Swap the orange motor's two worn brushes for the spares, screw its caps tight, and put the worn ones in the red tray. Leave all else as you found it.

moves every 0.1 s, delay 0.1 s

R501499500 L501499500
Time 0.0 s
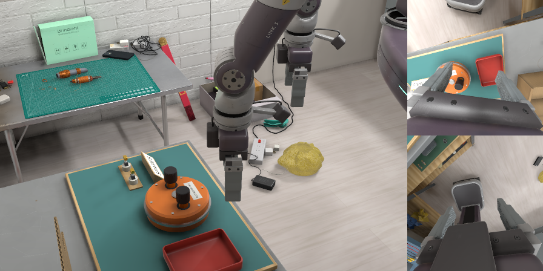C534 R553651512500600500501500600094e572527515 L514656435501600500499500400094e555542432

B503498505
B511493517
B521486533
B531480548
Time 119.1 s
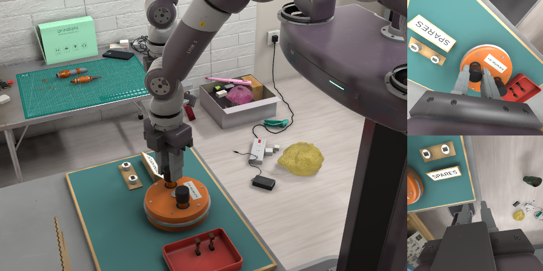C534 R477658516500600500461500592026e504536521 L483673462501600500559500419027e527561455

L500499500500562500500
L500499500499562501500
L500499500500562501500
L500499500500562500500
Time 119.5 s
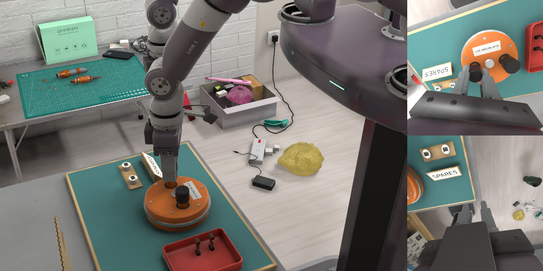C534 R477658516500600500461500592026e504536520 L483673462500600500473500404027e527561455

L500499500499561501500
L500499500500561501500
L500499500500561500500
L500499500499562501500
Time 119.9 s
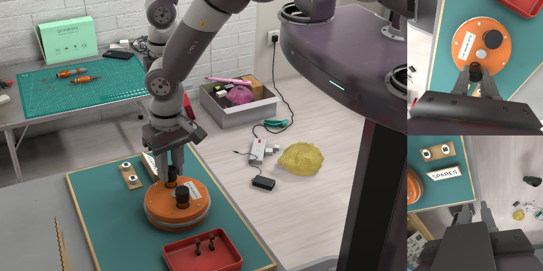C534 R477658516500600500461500592026e504536521 L483673462500600500408501461027e527561455

L501499500500562501500
L501499500500562500500
L501499500499561501500
L501499500500561501500
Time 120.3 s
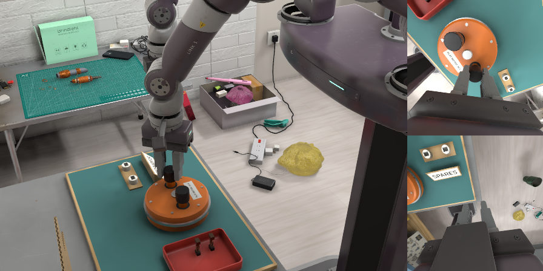C534 R477658516500600500461500592026e504536521 L483673462501600500412501548027e527561455

L501499500500562500500
L501499500500561500500
L501499500500549501500
L501499500500525501500
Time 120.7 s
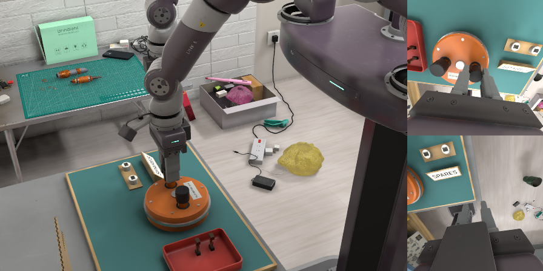C534 R477658516500600500461500592026e504536521 L482673462501600500481500598027e527561455

hold
hold
L501499500500500500510
L501499500500500500509
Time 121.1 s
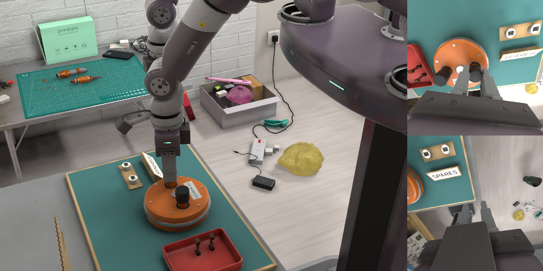C534 R477658516500600500461500592026e504536521 L482673462500600500494500600027e527561455

hold
hold
L502499499500496500506
L501499499500476500500
